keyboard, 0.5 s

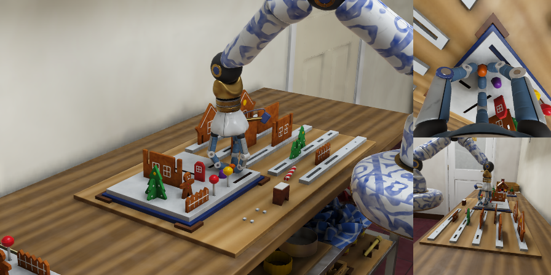R 70 567 1356, 8 100 3, -34 5 -94, 22, tips 0 -19 146, 17 10 146, -17 10 145. Camera 1397, 0 34 94, 100 -1 0

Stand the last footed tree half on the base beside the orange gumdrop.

> d12 r33 w10 e8 z13 thumb 0 -6 1 index 5 2 1 middle -4 2 0
